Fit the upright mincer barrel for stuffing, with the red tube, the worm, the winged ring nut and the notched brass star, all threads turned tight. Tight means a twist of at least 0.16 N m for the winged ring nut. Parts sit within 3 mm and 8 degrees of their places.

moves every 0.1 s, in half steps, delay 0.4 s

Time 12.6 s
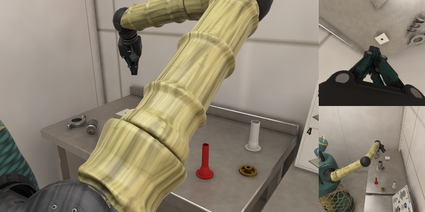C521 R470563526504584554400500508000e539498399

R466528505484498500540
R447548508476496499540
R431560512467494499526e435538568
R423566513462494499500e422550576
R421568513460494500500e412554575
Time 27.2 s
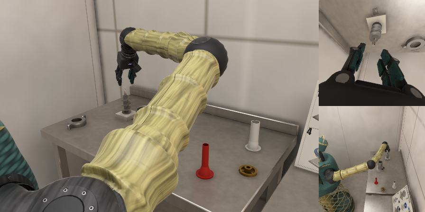C521 R455585560479585549408500460045e524536427

R495520509
R497512505
hold
hold
R500498498500498500460
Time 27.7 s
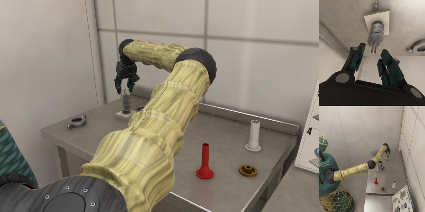C521 R452596566479585548408500460045e519543430

R500498500500498500460
R500498500500500500460
R500498500500500500469
hold
hold
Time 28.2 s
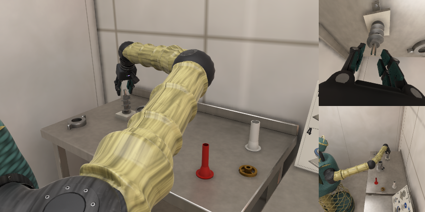C521 R452597566479585548409500460040e518544430

R498500498
hold
hold
hold
R500486500
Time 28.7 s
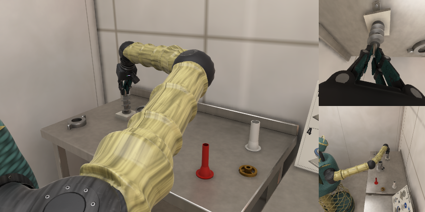C521 R452597566479585548409500460011e518543430

R500470500
R500450498
R499440492502502500500e503474493
R507436479502506500500e520468485
R519440461500512500500
R529444437500520500500
